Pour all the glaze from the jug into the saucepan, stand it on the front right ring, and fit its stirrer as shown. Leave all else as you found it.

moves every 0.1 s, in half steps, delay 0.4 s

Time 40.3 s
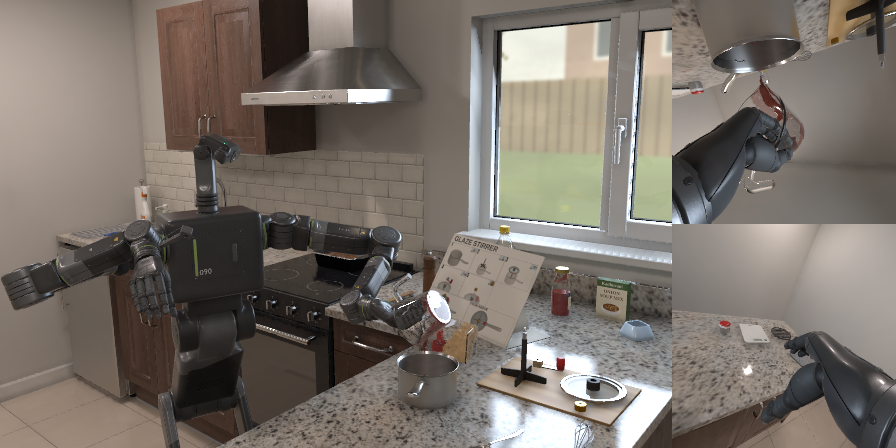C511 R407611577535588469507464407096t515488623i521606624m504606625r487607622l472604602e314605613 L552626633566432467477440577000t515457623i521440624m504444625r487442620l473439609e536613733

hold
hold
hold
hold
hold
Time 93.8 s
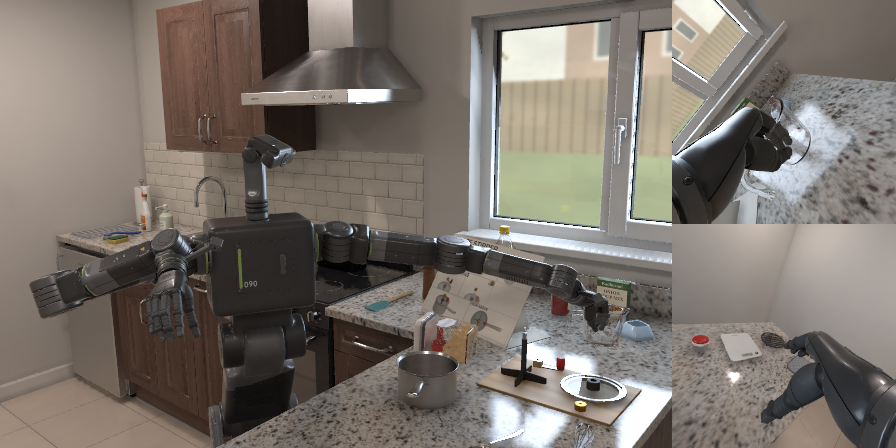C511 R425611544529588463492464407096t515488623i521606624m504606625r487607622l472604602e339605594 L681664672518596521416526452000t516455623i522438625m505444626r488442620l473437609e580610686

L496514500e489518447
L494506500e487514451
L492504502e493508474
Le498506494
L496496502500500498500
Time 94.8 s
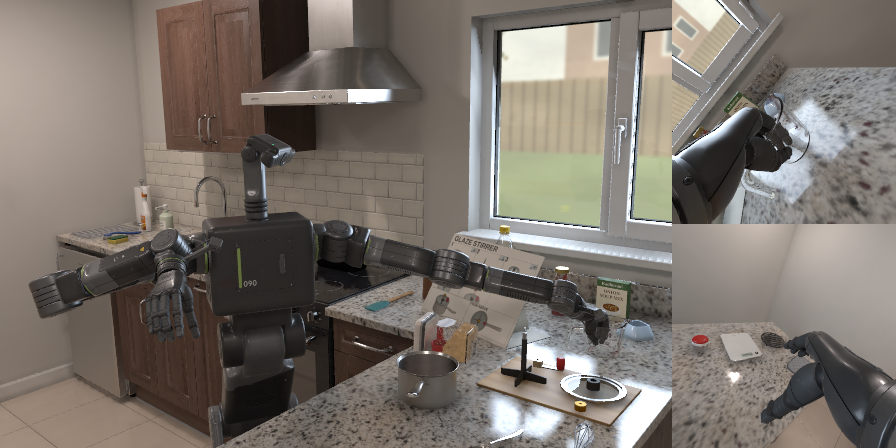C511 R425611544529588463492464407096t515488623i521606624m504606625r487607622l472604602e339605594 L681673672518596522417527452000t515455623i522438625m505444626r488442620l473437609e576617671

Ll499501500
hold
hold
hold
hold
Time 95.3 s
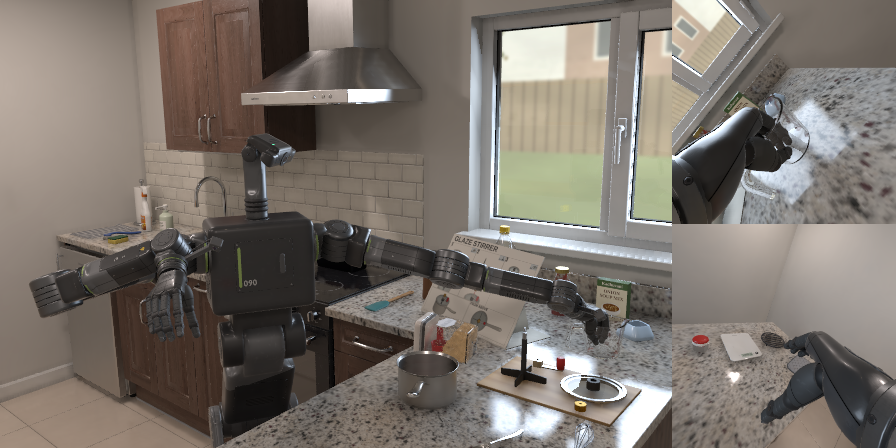C511 R425611544529588463492464407096t515488623i521606624m504606625r487607622l472604602e339605594 L681673672518596521417527452000t516455623i521438625m505444626r488443620l474438608e576617672

hold
hold
L494494502
Re502500498 Le500500506
hold
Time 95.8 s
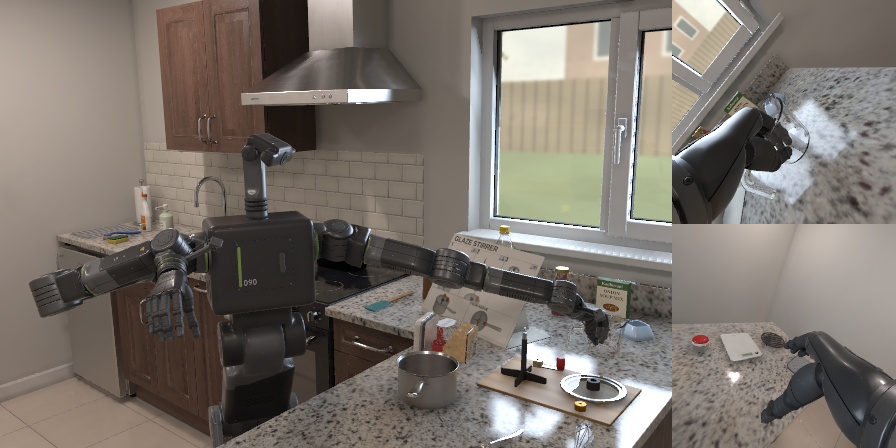C511 R425611544529588463492464407096t515488623i521606624m504606625r487607622l472604602e339605595 L681673672518596522417527452000t516455623i521438625m505444626r488443620l473437609e576616671

hold
hold
hold
L496492500
hold
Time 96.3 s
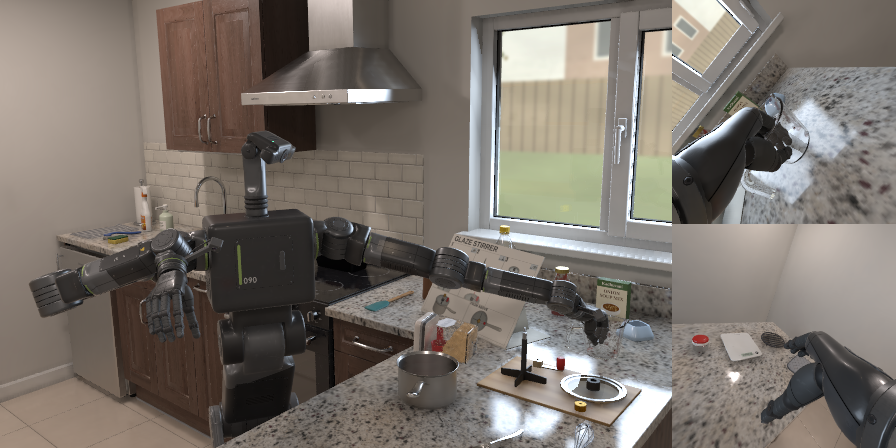C511 R425611544529588463492464407096t515488623i521606624m504606625r487607622l472604602e339605595 L681673672518596522417527452000t516455623i521438625m505444626r488443620l473437609e576616672

hold
hold
L496494502
Le499496490
hold
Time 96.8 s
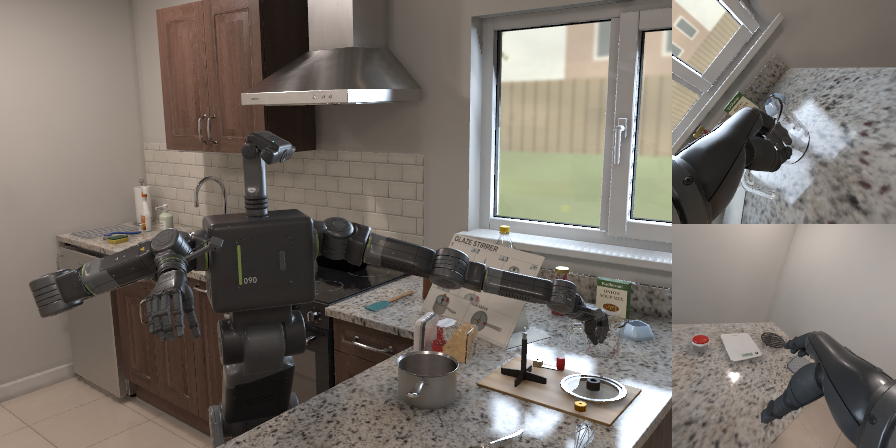C511 R425611544529588463492464407096t515488623i521606624m504606625r487607622l472604602e339605595 L681672672518596521417527452000t516455623i521438625m505444626r488443620l473437609e576617673

L492498500
Le502496492
Lt498477488i499515494r500503499
L494498500500502500500t498483492i500511496m500507496r500502499
Lt499495498i500503499m500502499r500501500l500501500
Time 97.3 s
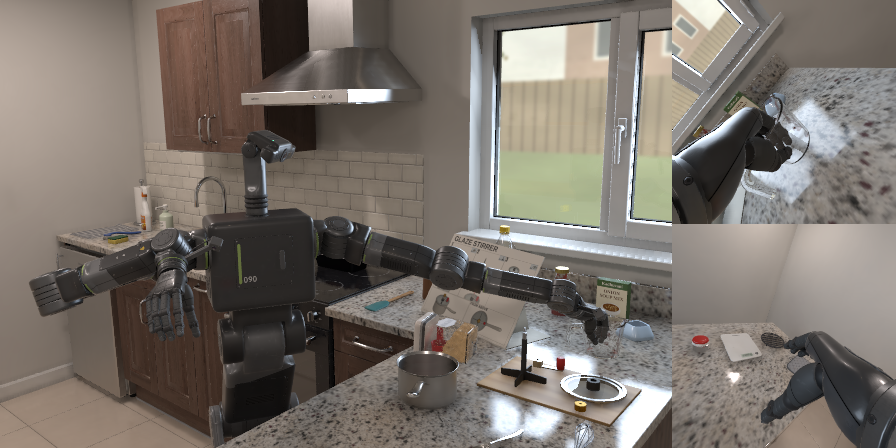C511 R425611544529588463492464407096t515488623i521606624m504606625r487607622l472604602e338604595 L681672672518596521417527451000t516455623i521438625m505444626r488443620l473437609e576616672

Lt500501500i500499500m500499500r500499500l500499500
L496494502500500500500t500501500i500499500m500499500r500499500l500498500
Lt500501500i500498500m500498500r500498500l499497500
Lt500501500i500497500m500497500r500497500l499497500
Lt499509500i500493500m500493500r500493500l499494500
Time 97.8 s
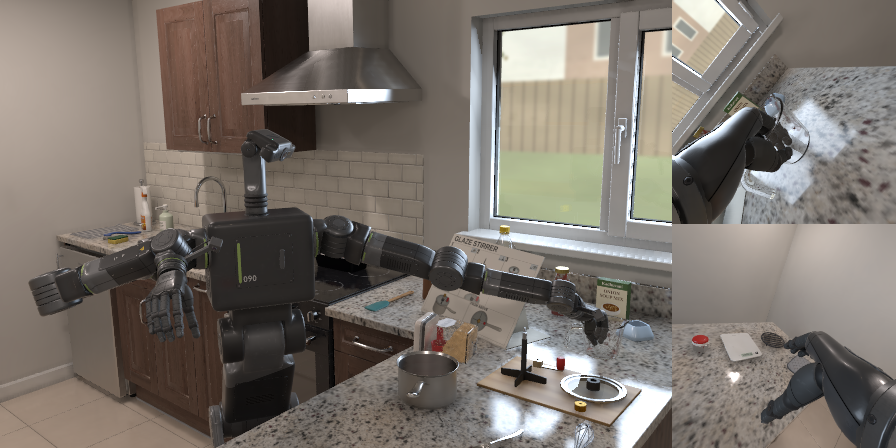C511 R425611544529588463492464407096t515488623i521606624m504606625r487607622l472604602e338604595 L680672672518596522416527452001t516456623i521438625m505443626r487442621l474437609e576616672

Lt499519500i500488500m500488499r500490501l500489500
Lt499520501i500488501m500488500r500489501l500489500
Lt499513501i500493501r500492501l500494500
Li500499500l499500500
Li500502500m499499500
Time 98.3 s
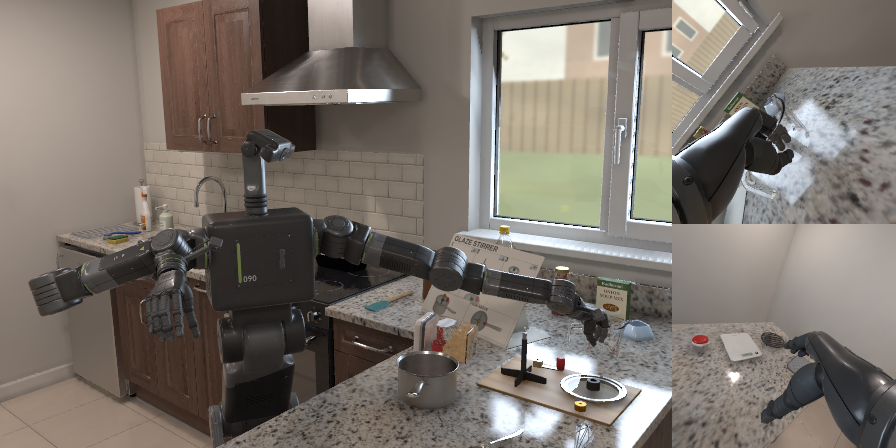C511 R425611544529588463492464407096t515488623i521606624m504606625r487607622l472604602e338604595 L680672672518596522416527452013t516463623i521432625m505437626r487436621l473431609e576617672

Li500504500
hold
hold
L498496502i500501500e500490494
L498492502e502496498
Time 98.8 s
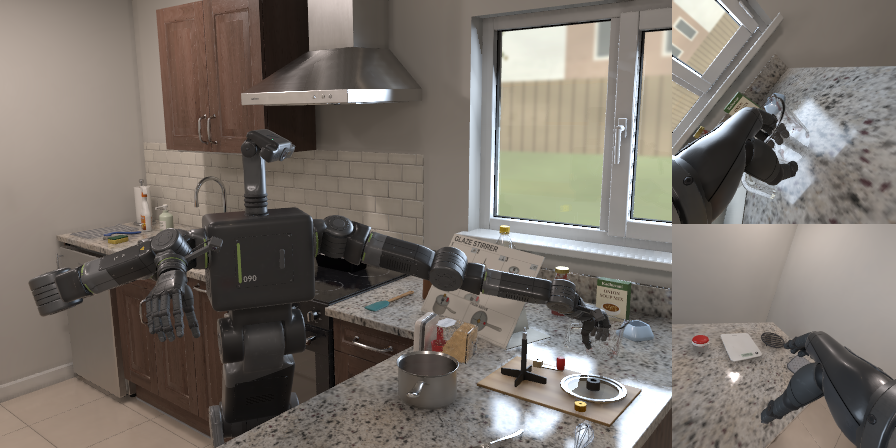C511 R425611544529588463492464407096t515488623i521606624m504606625r487607622l472604602e338604595 L680672672518596522416527452039t515479624i521424625m504427626r487427622l472424609e576617672

L496474500e499524522
L492456498e498540540
L490444497
L486438497
L480428493498502500500
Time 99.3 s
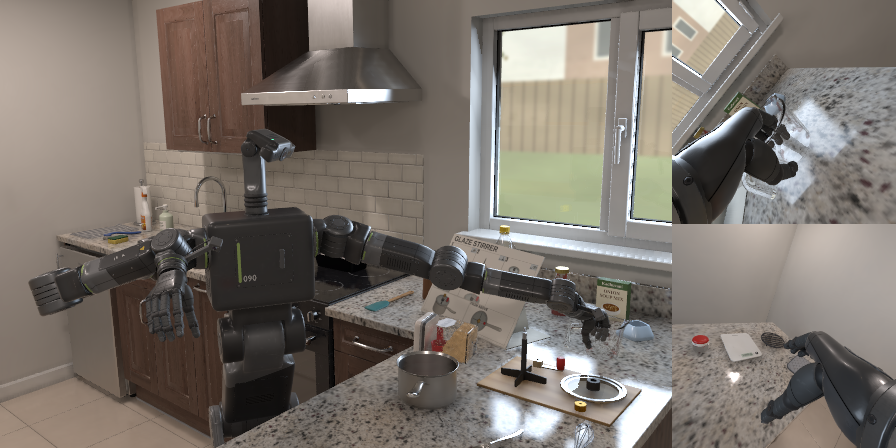C511 R425611544529588463492464407096t515488623i521606624m504606625r487607622l472604602e338604595 L680671672518596522416526452037t515479624i521427626m504427626r487427622l472424609e576616672

L467426484498508500500
L445440471496514500500
L424456458494522500500
L409470449492526502500
L401474447492528502500
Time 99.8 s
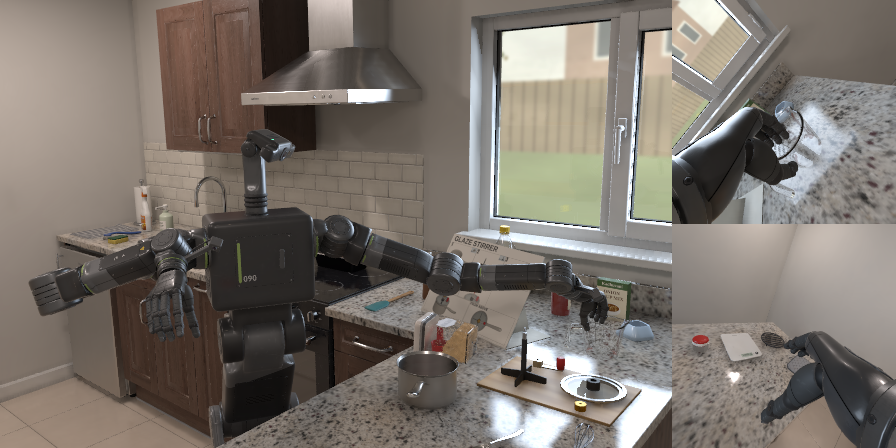C511 R425611544529588463492464407096t515488623i521606624m504606625r487607622l472604602e338604595 L677657670519596521416527453037t515479624i521427626m504427626r487427622l472424609e575623681

L399476445490528501500
L401476445490528501500
L401476443490528501500
L401476443492528502500e483522519
L401476443492528502500e487516515
